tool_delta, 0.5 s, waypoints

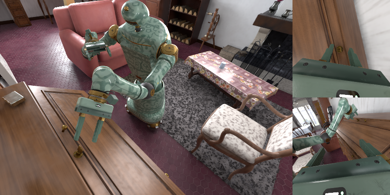R -250 406 742, 45 14 -88, -89 1 -45, 110. L -171 414 224, -18 55 -82, -80 -57 -20, 46. Camera 1406, 4 70 71, 100 -6 0

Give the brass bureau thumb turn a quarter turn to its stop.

R500486497503501497500 L500499500500500500500
